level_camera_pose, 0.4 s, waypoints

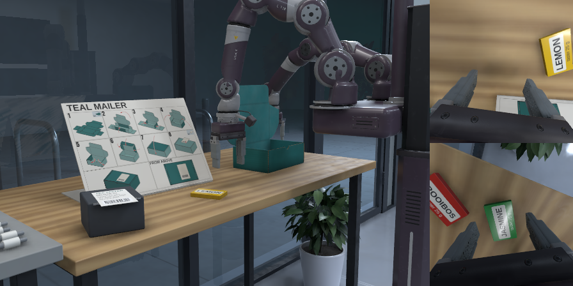R 252 267 1903, 1 100 -1, 97 -1 -23, 84. L 39 246 1277, 0 100 1, -82 0 -58, 82. Base. Camera 1102, 0 14 99, 100 1 0
R563567726501600499597499477084 L510562569500600501418500442082 B500500500

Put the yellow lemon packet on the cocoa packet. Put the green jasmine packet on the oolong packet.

R563567726501600500597499477084 L500560547500600500451500413082
